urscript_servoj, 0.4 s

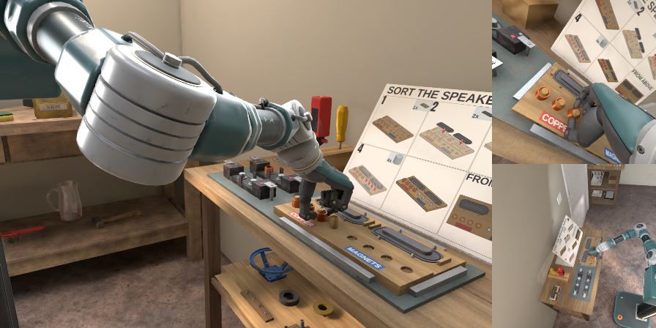R joints 27 67 -48 110 37 -52 47, 510 -293 26, 0 0 -100, 100 0 0, 12, tips 18 28 107, 18 65 109, 7 45 63, -10 43 56, -22 42 51. Torso joints 727. Base. Camera 58 -802 334, 46 84 -28, 88 -48 0
servoj([0.4702, 1.1741, -0.8292, 1.9130, 0.6524, -0.9094, 0.8248])
rq_move(222)
set_thumb([0.018, 0.028, 0.107])
set_index([0.018, 0.065, 0.109])
set_middle([0.007, 0.045, 0.063])
set_ring([-0.010, 0.043, 0.056])
set_little([-0.022, 0.042, 0.051])
set_torso([0.727])
set_base([0.000, 0.000, 0.0000])

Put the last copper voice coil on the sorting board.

servoj([0.4838, 1.1863, -0.8206, 1.9345, 0.6725, -0.9316, 0.8220])
rq_move(204)
set_thumb([0.017, 0.023, 0.107])
set_index([0.017, 0.071, 0.108])
set_middle([0.007, 0.043, 0.069])
set_ring([-0.010, 0.042, 0.060])
set_little([-0.022, 0.041, 0.055])
set_base([0.000, 0.000, -0.0002])
